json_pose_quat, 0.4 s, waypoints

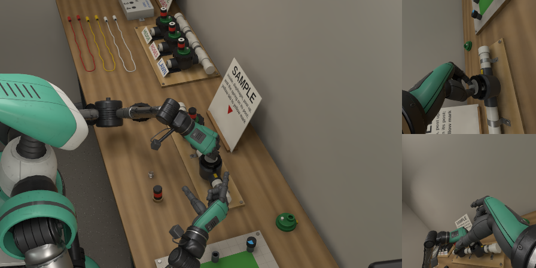R 533 -197 264, 9 99 7, 94 -10 33, 71, tips 15 -12 123, 15 105 124, 6 43 75, -10 40 66, -21 39 60. L 623 37 111, 42 27 -87, -54 84 0, 0, tips 15 -36 125, 16 -59 126, 7 -44 65, -10 -43 58, -21 -41 52. Base. Camera 230 -1069 1317, 22 69 -69, 96 -28 3
{"right": {"position": [0.533, -0.197, 0.264], "rotation": [0.396, -0.418, -0.541, -0.613], "gripper": 0.071, "thumb": [0.015, -0.012, 0.123], "index": [0.015, 0.105, 0.124], "middle": [0.006, 0.043, 0.075], "ring": [-0.010, 0.040, 0.066], "little": [-0.021, 0.039, 0.060]}, "left": {"position": [0.623, 0.037, 0.111], "rotation": [0.248, -0.270, 0.928, 0.073], "gripper": 0.000, "thumb": [0.015, -0.036, 0.125], "index": [0.016, -0.059, 0.126], "middle": [0.007, -0.044, 0.065], "ring": [-0.010, -0.043, 0.058], "little": [-0.021, -0.041, 0.052]}, "base": [0.000, 0.000, 0.000]}

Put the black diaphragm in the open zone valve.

{"right": {"index": [0.016, 0.106, 0.124], "middle": [0.006, 0.044, 0.075], "ring": [-0.009, 0.040, 0.066], "little": [-0.021, 0.038, 0.060]}, "left": {"position": [0.623, 0.038, 0.103], "thumb": [0.015, -0.044, 0.123], "index": [0.017, -0.051, 0.124], "middle": [0.007, -0.045, 0.064]}}
